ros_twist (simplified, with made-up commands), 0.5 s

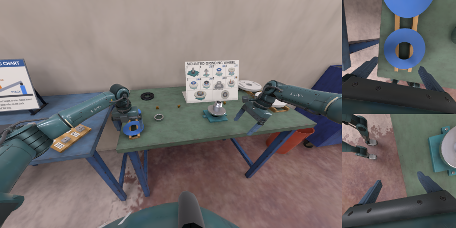R 589 -305 77, -8 28 -96, 96 28 0, 96. L 525 280 55, 1 2 -100, 24 -97 -1, 110. Base. Camera 115 10 497, 78 9 -62, 12 -99 0

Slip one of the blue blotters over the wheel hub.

right_twist: {linear: {x: 0.001, y: 0.000, z: -0.001}, angular: {x: 0.00, y: 0.00, z: 0.00}}
right_gripper: {position: 0.096}
left_twist: {linear: {x: -0.001, y: -0.006, z: -0.024}, angular: {x: 0.00, y: 0.00, z: 0.00}}
left_gripper: {position: 0.110}
cmd_vel: {linear: {x: 0.000, y: 0.000}, angular: {z: 0.000}}
